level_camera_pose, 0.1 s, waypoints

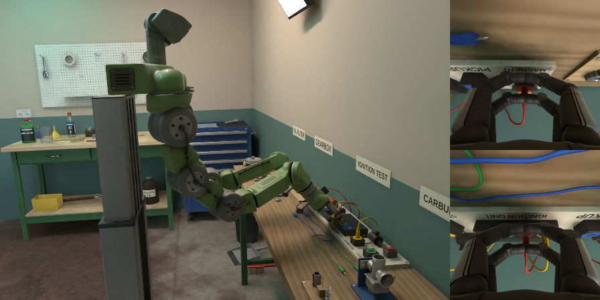R 402 545 1301, 65 76 4, -9 3 100, 0, tips 18 -7 127, 18 5 127, -18 6 126, -18 -6 126. L 381 551 1519, 65 76 5, -7 -1 100, 0, tips 18 4 130, 18 -5 130, -18 -6 127, -18 5 127. Base. Camera 585, -1 20 98, 100 3 0
R601636575565576504491503600000t500500500i500500500m500500500r500500500 L595638630565576505493499600000t500500500i500500500m500500500r500500500 B500500500

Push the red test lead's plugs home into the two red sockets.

R602633576565576504491502600000m500501501r500499501 L597633630565576505493499600000t500487487i500523480m500517487r500481487
